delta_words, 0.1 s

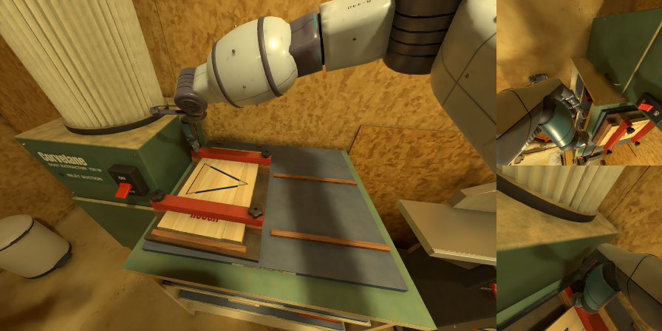R -207 348 539, -1 100 0, -40 0 92, 26, tips 19 33 153, 31 79 154, 6 82 154. L -474 342 38, 86 0 51, 0 -100 0, 45, tips 21 -25 153, 30 -90 154, 6 -90 155. Base. Head 0 40. Camera 1255, 0 64 77, 100 0 0

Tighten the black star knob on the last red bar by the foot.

R up 1 away 2 cw 5 close 15t505533488i498480493m500490496 L right 0 open 1t500500500i500500500m500500500 B500500500 E500500
